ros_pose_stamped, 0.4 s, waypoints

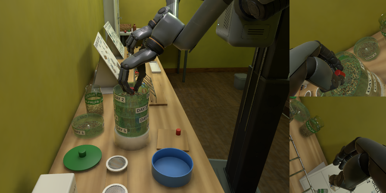R 520 -41 1027, 34 -17 -93, 78 60 18, 23, tips 17 27 124, 25 66 125, 6 67 125, -14 67 121. L 481 353 1003, 4 7 -100, -92 -38 -6, 9, tips 17 -35 123, 25 -60 124, 6 -61 125, -13 -56 121. Base. Camera 384 983 1273, 8 -90 -43, -100 -9 1
right_pose: {position: {x: 0.5198, y: -0.0412, z: 1.0266}, orientation: {x: 0.446, y: 0.874, z: 0.002, w: 0.193}}
right_gripper: {position: 0.0228}
right_thumb: {thumb_x: 0.0167, thumb_y: 0.0272, thumb_z: 0.1240}
right_index: {index_x: 0.0253, index_y: 0.0663, index_z: 0.1245}
right_middle: {middle_x: 0.0056, middle_y: 0.0666, middle_z: 0.1246}
right_ring: {ring_x: -0.0143, ring_y: 0.0665, ring_z: 0.1207}
left_pose: {position: {x: 0.4806, y: 0.3526, z: 1.0029}, orientation: {x: -0.830, y: 0.556, z: 0.004, w: 0.040}}
left_gripper: {position: 0.0093}
left_thumb: {thumb_x: 0.0171, thumb_y: -0.0349, thumb_z: 0.1228}
left_index: {index_x: 0.0247, index_y: -0.0603, index_z: 0.1243}
left_middle: {middle_x: 0.0056, middle_y: -0.0612, middle_z: 0.1245}
left_ring: {ring_x: -0.0134, ring_y: -0.0559, ring_z: 0.1209}
base: {forward: 0.0000, left: 0.0000, turn_left: 0.000}

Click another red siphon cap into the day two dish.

right_pose: {position: {x: 0.5199, y: -0.0410, z: 1.0265}, orientation: {x: 0.446, y: 0.874, z: 0.002, w: 0.193}}
right_gripper: {position: 0.0227}
right_thumb: {thumb_x: 0.0168, thumb_y: 0.0273, thumb_z: 0.1240}
right_index: {index_x: 0.0256, index_y: 0.0664, index_z: 0.1245}
right_middle: {middle_x: 0.0056, middle_y: 0.0662, middle_z: 0.1246}
right_ring: {ring_x: -0.0148, ring_y: 0.0662, ring_z: 0.1207}
left_pose: {position: {x: 0.4809, y: 0.3535, z: 0.9935}, orientation: {x: -0.830, y: 0.556, z: 0.004, w: 0.039}}
left_gripper: {position: 0.0087}
left_thumb: {thumb_x: 0.0170, thumb_y: -0.0346, thumb_z: 0.1229}
left_index: {index_x: 0.0247, index_y: -0.0613, index_z: 0.1245}
left_middle: {middle_x: 0.0056, middle_y: -0.0619, middle_z: 0.1245}
left_ring: {ring_x: -0.0133, ring_y: -0.0569, ring_z: 0.1209}
